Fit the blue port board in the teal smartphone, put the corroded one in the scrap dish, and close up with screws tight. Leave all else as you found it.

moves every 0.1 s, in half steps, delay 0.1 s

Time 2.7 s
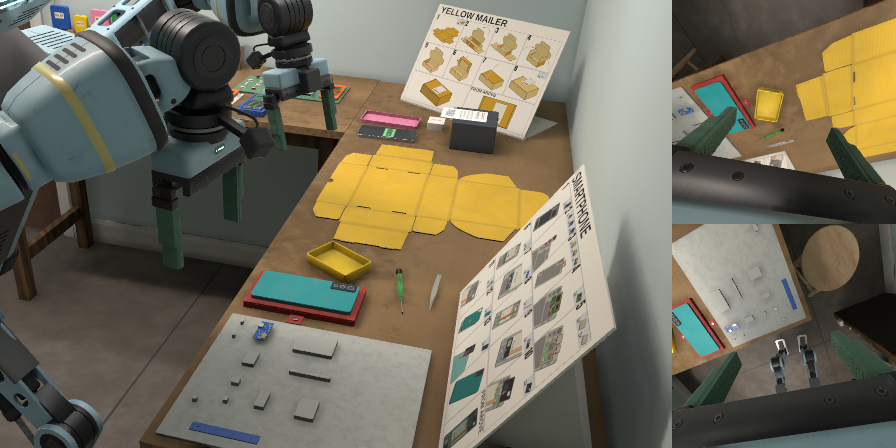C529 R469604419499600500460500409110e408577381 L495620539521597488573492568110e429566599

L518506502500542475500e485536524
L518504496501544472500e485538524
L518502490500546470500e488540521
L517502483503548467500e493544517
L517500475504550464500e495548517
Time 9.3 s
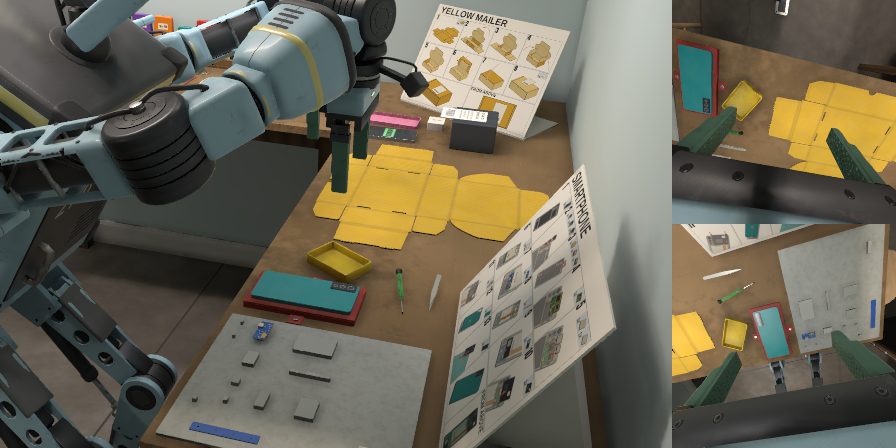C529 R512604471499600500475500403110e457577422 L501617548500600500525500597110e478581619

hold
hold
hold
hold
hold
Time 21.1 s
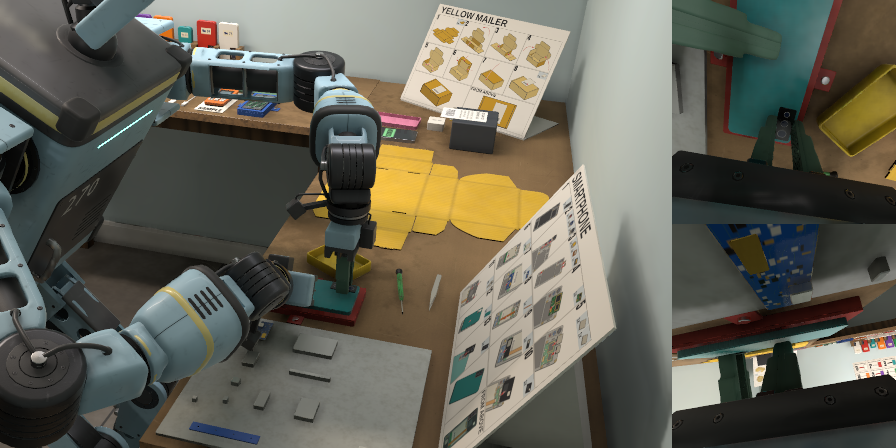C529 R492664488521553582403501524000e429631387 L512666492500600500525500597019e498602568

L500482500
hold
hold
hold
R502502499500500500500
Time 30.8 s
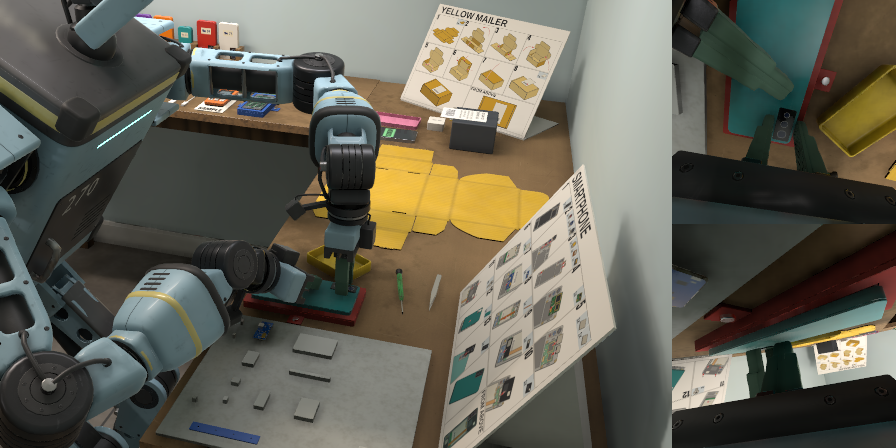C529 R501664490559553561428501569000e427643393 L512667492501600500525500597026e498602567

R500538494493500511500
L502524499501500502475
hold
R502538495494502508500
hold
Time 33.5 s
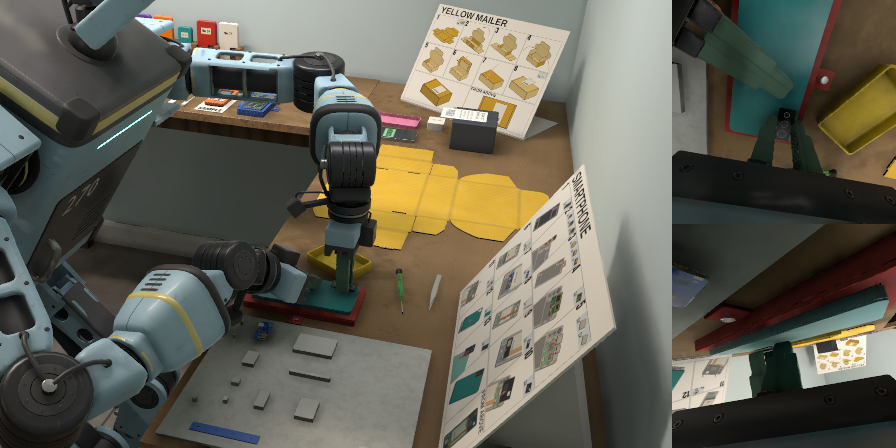C529 R501664490559553561428501569000e427643393 L512665492500600500525500597019e498602567

hold
L502504499
L504506499
hold
hold
L502504499
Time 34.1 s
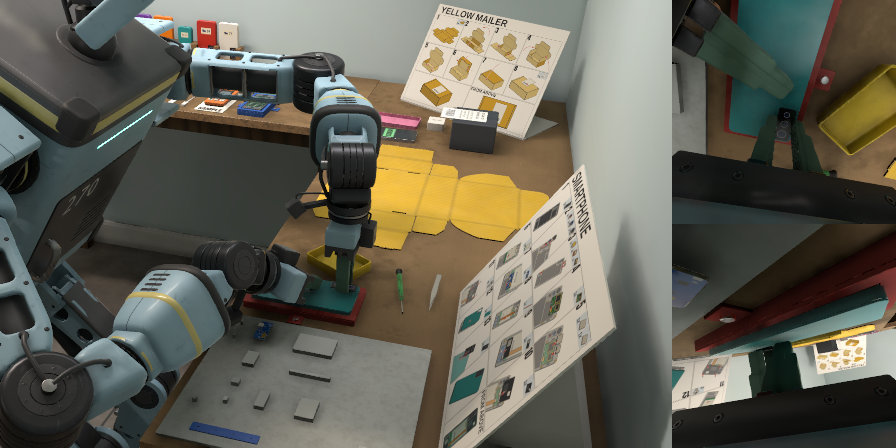C529 R501664490559553561428501569000e427643393 L512666492500600501525499597019e498602567

hold
hold
R495530493 L502486499
R492518488 L497472503
R488498483492500507500e502476487 L476472521
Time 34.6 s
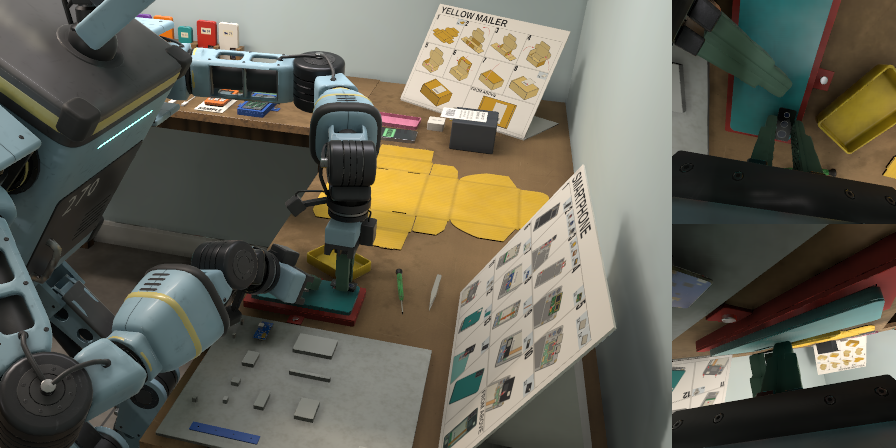C529 R500664489559553561428500569000e427643392 L512664492500600500525500597019e498602567

R483480481489496504500 L450482543
R485470482478486497500 L430492559
R486476484463476492540 L418502567
R492490484453466487540 L416508568
R494500483446456485540 L423514563e492500556
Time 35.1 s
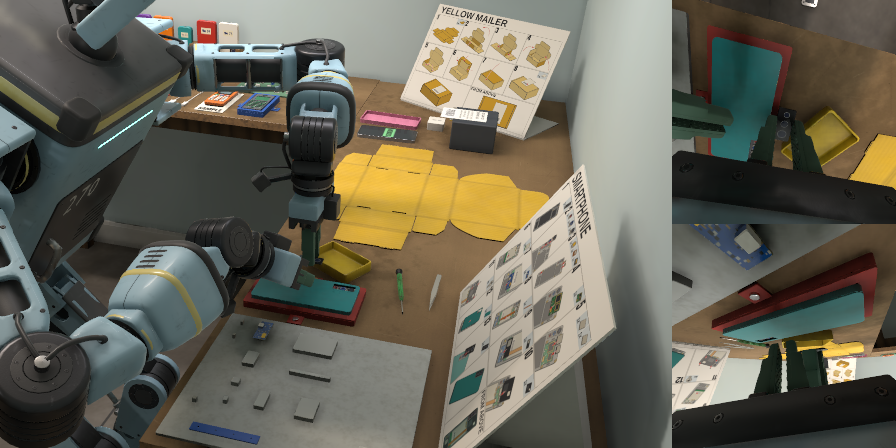C529 R497659485553565555420516558015e430633388 L495661505501600500525500597019e498599581

R494504483442450487540 L444528545
R495504485444448490540 L469542526
R495504485449446493540 L487546511
R496502482451442494531 L498540505
R494502483452440496500 L500528500
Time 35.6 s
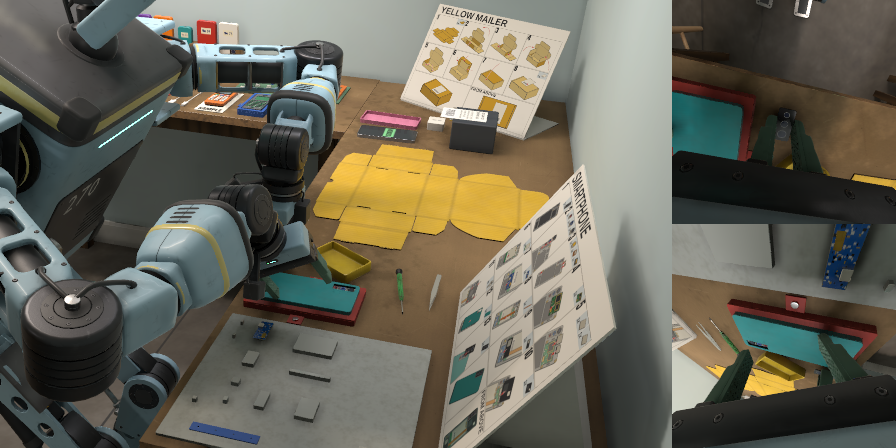C529 R495660480537584539409541499087e440617390 L485670514500600500525500597019e496602590

R494502483453438500500 L500516500
R496502482458436502500
R496502482462436505500
R494500483463434509500
R494498483465432510500
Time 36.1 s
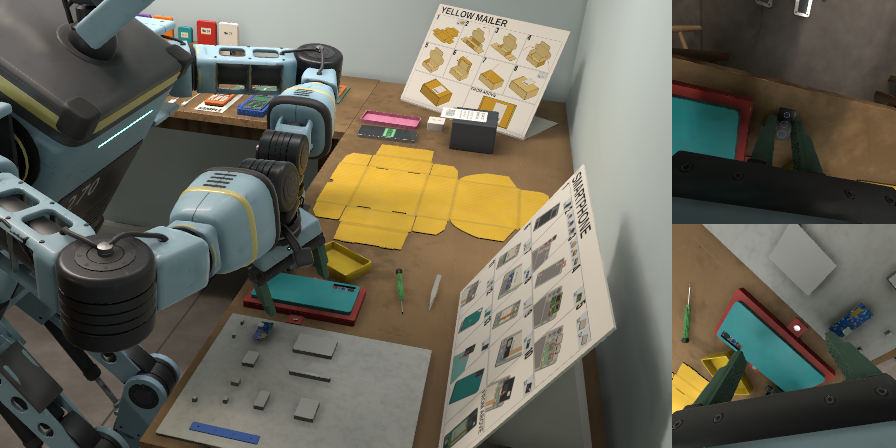C529 R493660476517597519430525434096e448607397 L485671514500600500525500597019e496604590

R496500482470434513500e527470533
R497500484476440515500
R496498489483456512500
R497498492490472508500
R499502496495486504500
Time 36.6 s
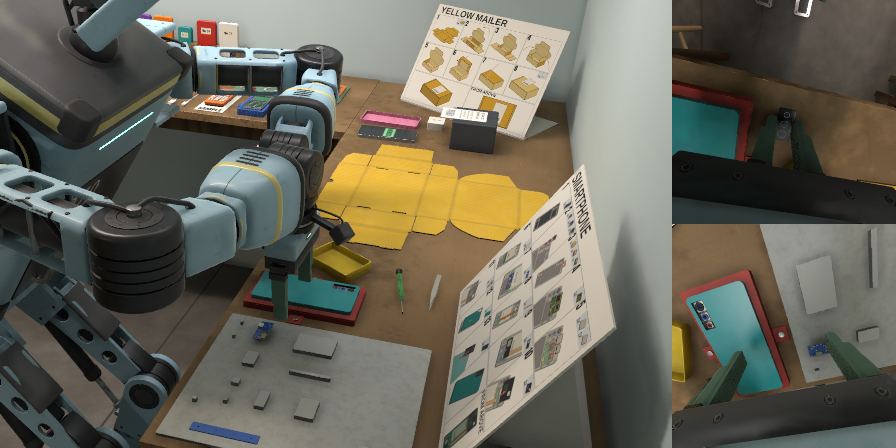C529 R492659472500600501472501404096e454600404 L485671514500600500525500597019e497605590

hold
hold
R502500499
hold
hold
R502500499
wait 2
L500508500500500500510
R502502499 L500502500500500500506
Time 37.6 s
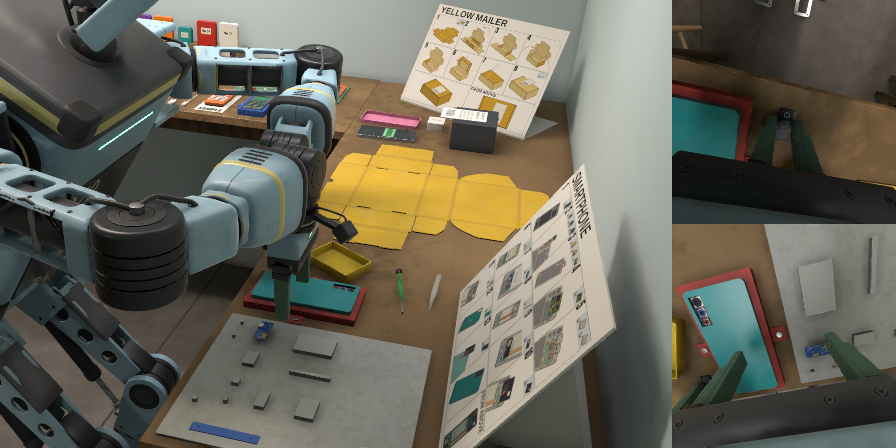C529 R492659471499600500476500403096e455600405 L485671514500600500525500597019e497605590

L500488500
L503472497498498501500
L510466492491486503500e496480514
L520472484484470508475
L528482477476456515500
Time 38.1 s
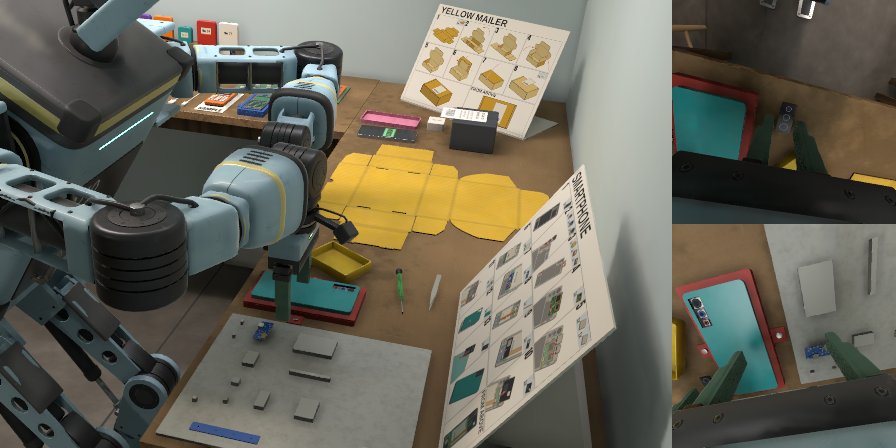C529 R492659471499600500476500403096e455600405 L486667513499600497521503598025e496602591

L533492473469446520500
L537494472468444524500
L537494472469446526500
L536494470468446530500
L536494470470446536500
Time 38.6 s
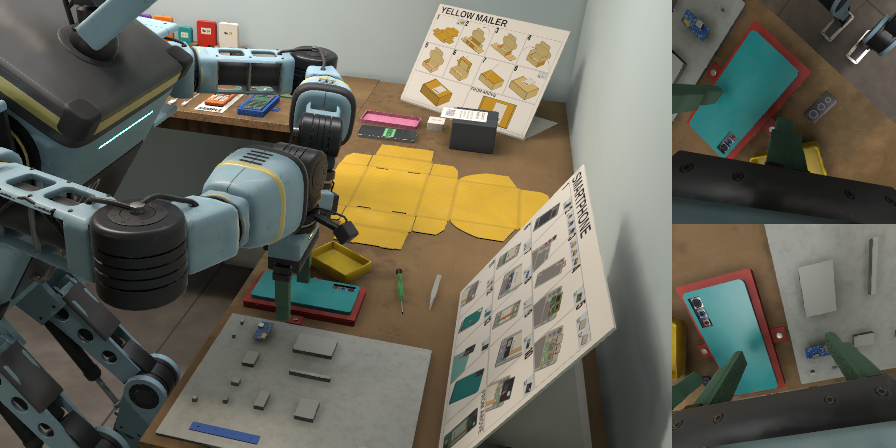C529 R492659471499600500476500403096e455600405 L494664506488594468470527592000e493608601

L537492472474448539500
R501500504 L537492472474452541500e490528514
R507498519 L537492474474454545500
R513494538 L537492474474456547500
R523492564 L538492476477460548500
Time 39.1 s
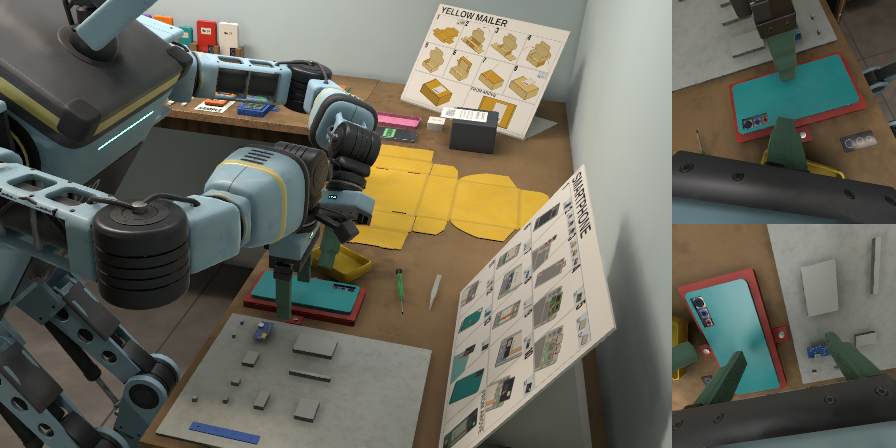C529 R492659473499600500476500403096e456600407 L504662498478576439422525558000e490617605

R527494577 L534494475479466548500
R520510557 L522504477485478535500
R509524525 L508516480493488517500
R501518504 L500512487498496505500
R500506500
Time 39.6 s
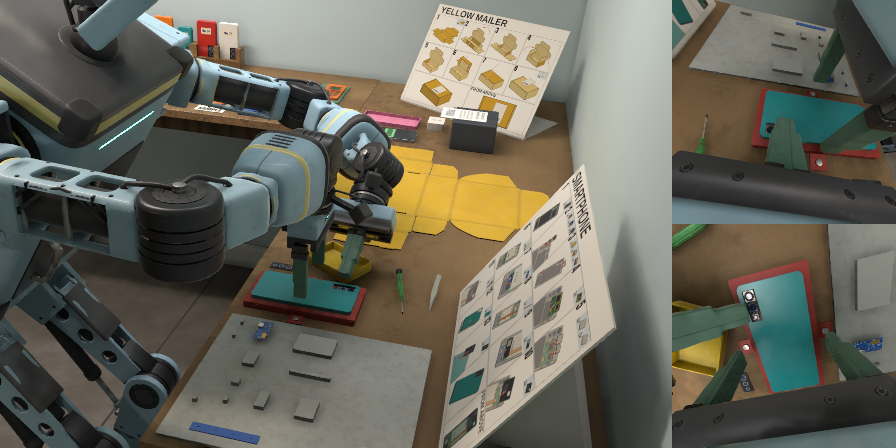C529 R498661487499600500476499403096e462601420 L511663491473556422405500532000e489627603

hold
L500500500
hold
hold
L498498501
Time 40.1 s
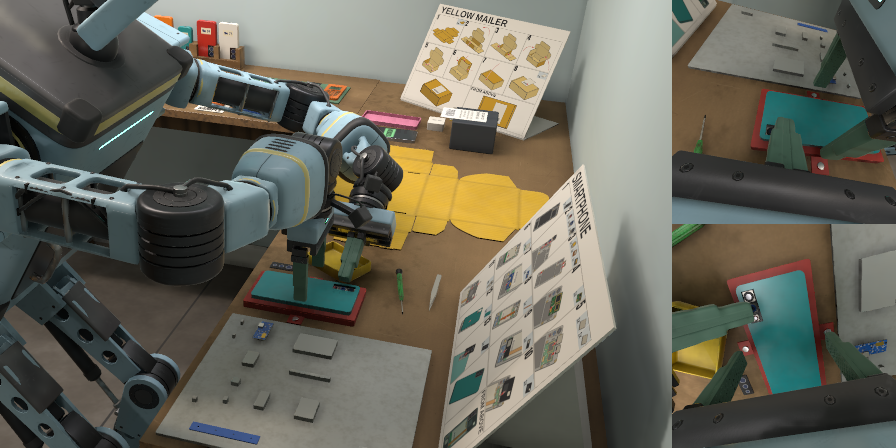C529 R498661487499600500476500403096e462602420 L511663491473556422405500532000e489627603

R497500499 L498496501
hold
hold
hold
R504516501499500498492 L499504498
R506530500 L497508497
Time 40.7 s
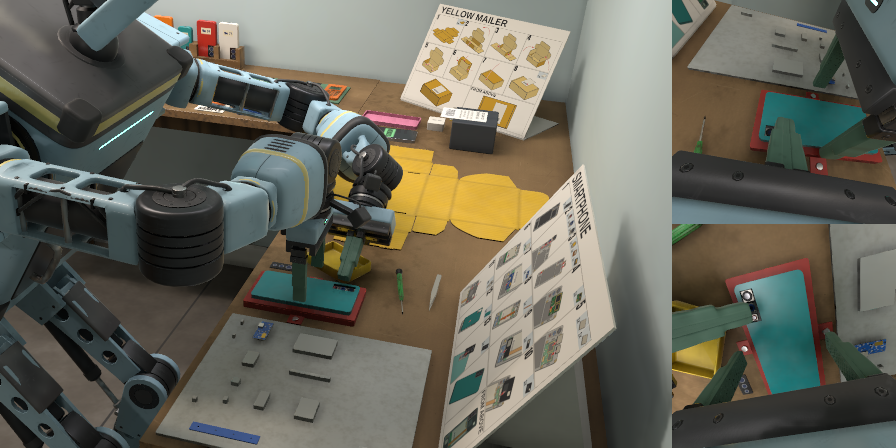C529 R497661487499600500476500403096e462602420 L511662491473556422405500532000e489626603

R504530499 L494514494
R502520499 L493516492
L496520495
R500502500500500500460 L500522500
R500500500500500500460 L501526504
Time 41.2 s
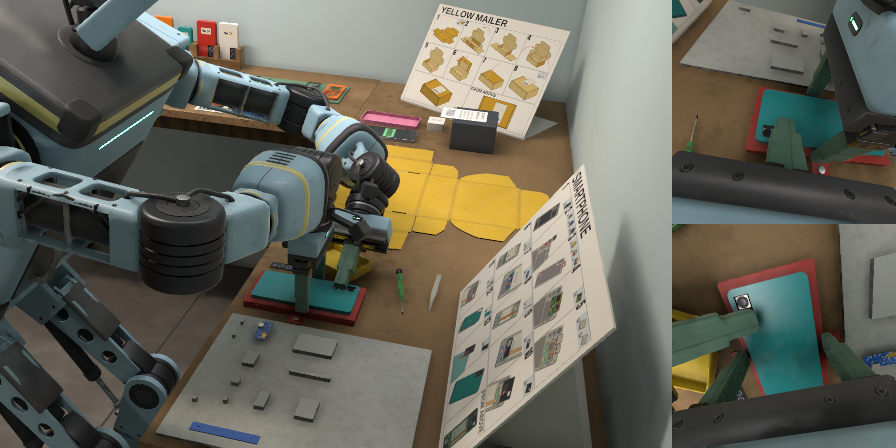C529 R498667487500600500476500403088e462605420 L509666490473556421405500532000e489628602

R500502500500500500460 L500536506
R500502500500500500490 L498542507
R500500500500500500490 L498546507
R500500500500500500490
hold
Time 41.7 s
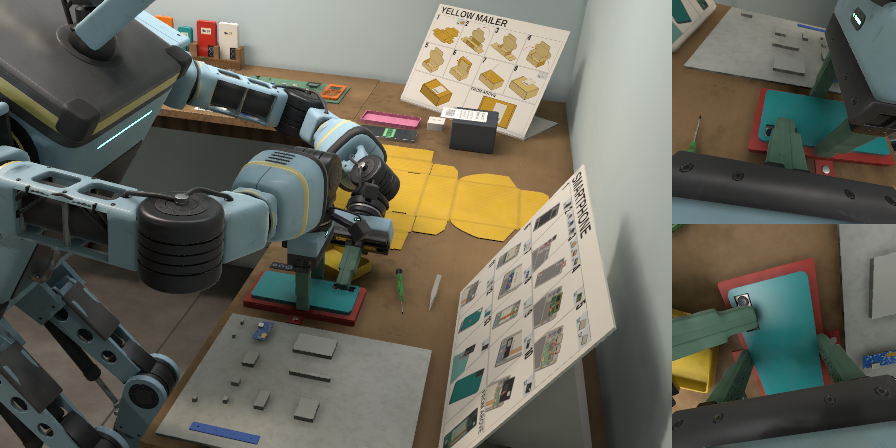C529 R498667487500600500476500403077e462605420 L510666490474553419405502532000e488630602

hold
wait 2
R500496500
R502490499
R502484499
R502486499
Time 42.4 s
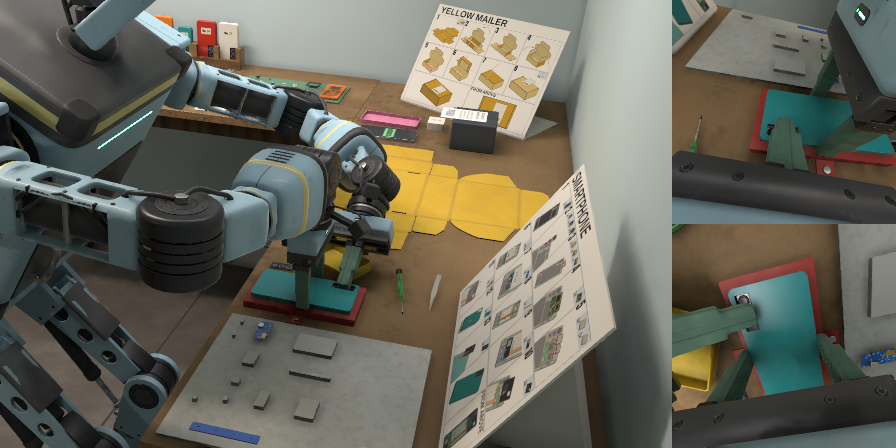C529 R498666487500600499476499403077e462604420 L510666490474552419405502532000e488631602

R502488499
R502490499501500497500
R504490499
hold
L496544506
L497524503
L499504503
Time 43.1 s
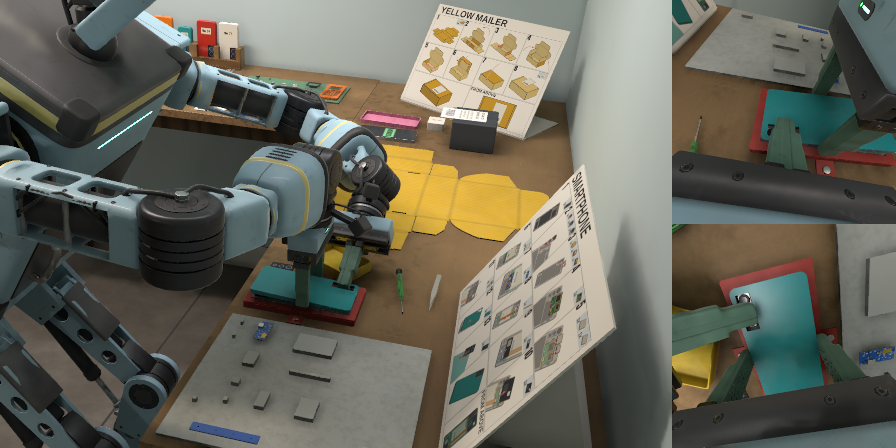C529 R498665487499600499476499403077e462604421 L510666490474553419405502532000e488630602

L501490510
L505480521505498502500e503474514
L512476528510490511500
R499498496 L516476526517484519500
R501484496500502500500 L512484515514488514500
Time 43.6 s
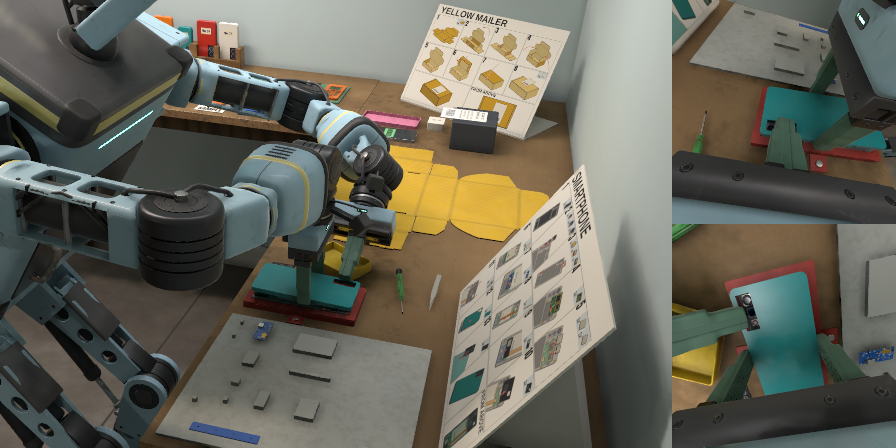C529 R498664487500600500476500403077e462603420 L512662493474556422404496529000e489625604

R502468487500508500500 L505496502507492508524
R512472451498530501500 L507502495517478524500
R525482415498552501500 L514504491533458546500
R532490393500564500500 L519504487542448553500
R535492388498568501500e467492442 L519504489541444551500
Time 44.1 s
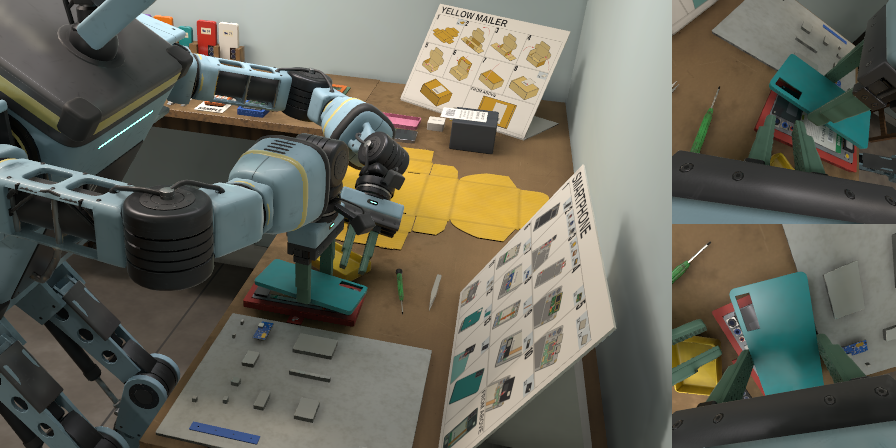C529 R501658477500600499456499410077e459600413 L515661494476565428405470504024e491618602

R538494391497570499500e471486453 L520504491540440547500
R541496399496574499500e475490464 L521504493540436547500
R547500405496578499500 L520504491539434544500
R552504414497580497500 L520506491538432542500
R556506423497582497500 L520504491537428538500
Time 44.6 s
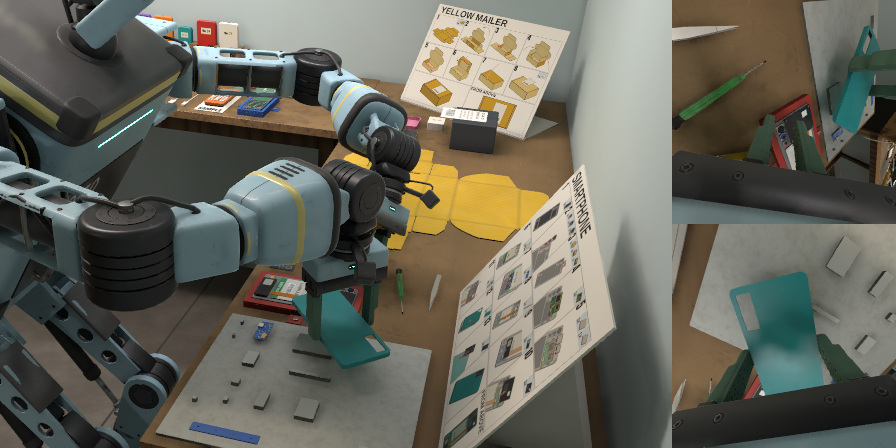C529 R511657448498600497408497460077e452598402 L520662492481581444442445440024e496606591

R556508431497580497500 L519502493535426534500
R542524451497562497500 L519502493534426530500
R527538469497540497500 L518504491533424528500
R514546486497518497500 L520504491533422527500e499462443
R506542498499504498500 L521502493531422523500
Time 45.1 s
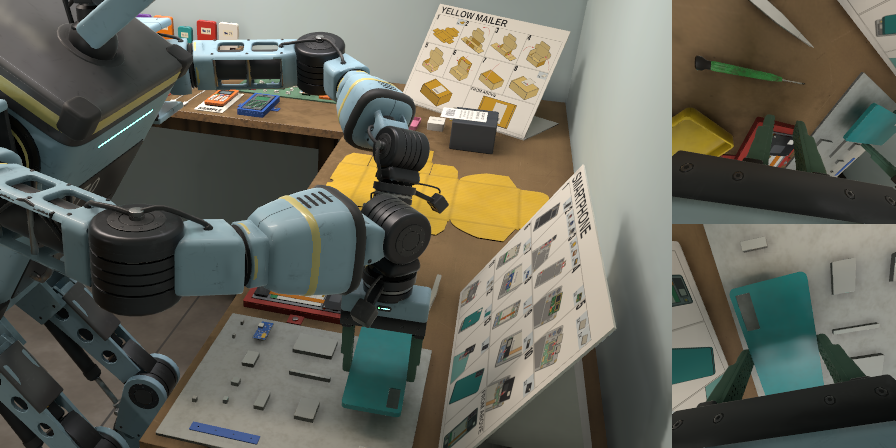C529 R523662431498600495402499522077e454602405 L526662490488592462514464408024e498595578

R500532500500500500500 L521500493529420517500
R500516500 L518502491529418515500
L520502491529418511500
L521502493528418507500
L519500493525418504500
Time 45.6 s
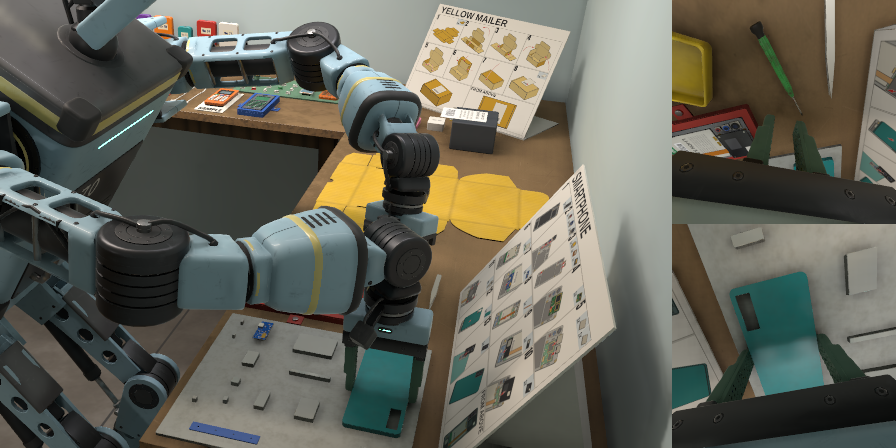C529 R524669431498600494403500524077e455605406 L532663487494598483580494440024e496588561

L517502494522424501500
L513502495516444498500
L509500497510464499500
L506500498506482498500
L502502499
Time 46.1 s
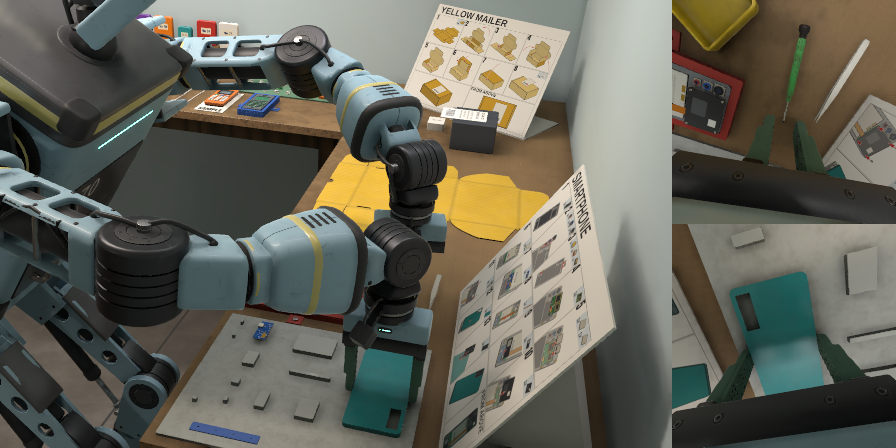C529 R524669431498600494403500524077e455605405 L536662486500600499600500495024e493587548

L501502502500500500500
L501500502
hold
hold
R498502501500500500511
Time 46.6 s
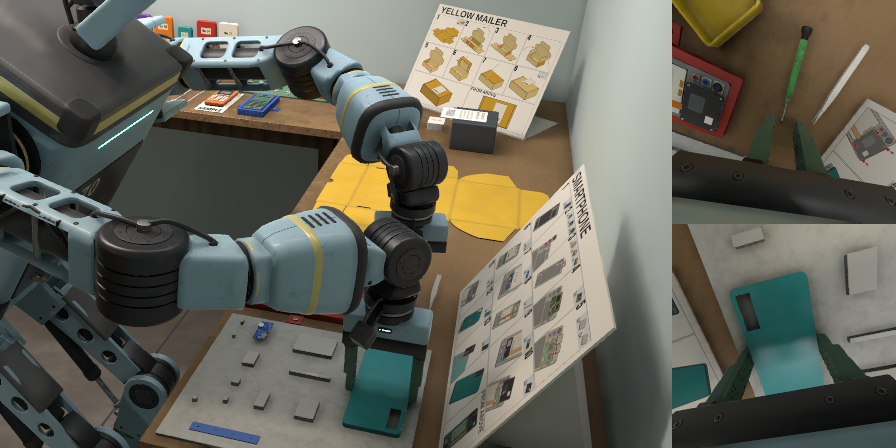C529 R524669431498600494403500524077e455605405 L536663486500600500600500498024e493587547

R500496500
R500482500
R501464502502496499500
R492448513510482499500
R481438526520464495460
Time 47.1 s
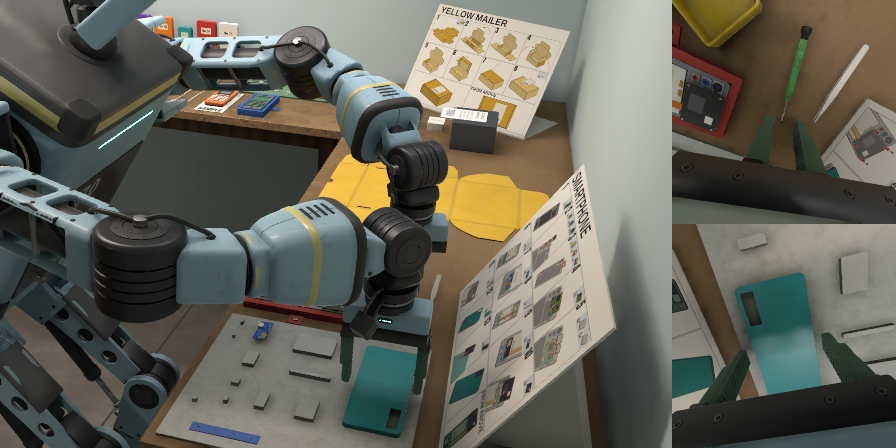C529 R524664432499600496402500521088e454603405 L536663486500600500600500498024e493587547

R473436537526448489460
R467434544528438484460 L499502498500500500492
R464434547529434481472e464488458 L500510500
R464434547530434477500 L499518503500502500500
R464434547529436473500 L499528504
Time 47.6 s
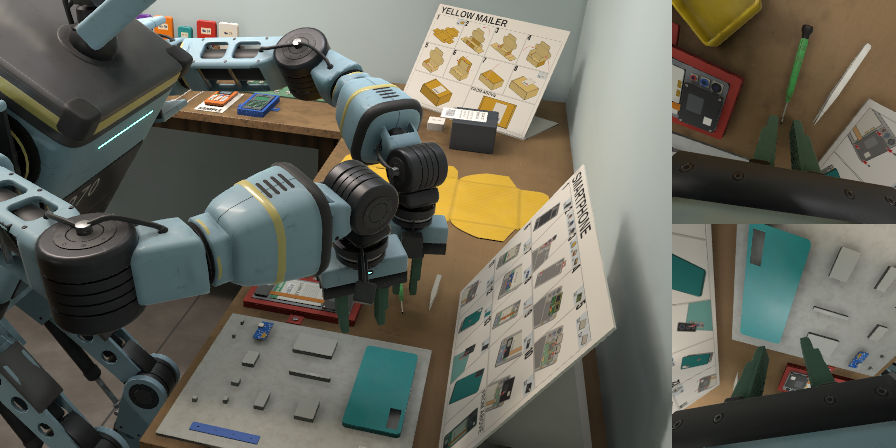C529 R516646443508597522406515470040e446599394 L536664486500600500600500497016e493588547

R464434547527436469500 L499534504500502500500
R464432549525438463500 L499532503
R465432546525442462500 L501524502
R465434544522446460500 L500518500
R468440541519452459500 L500512500
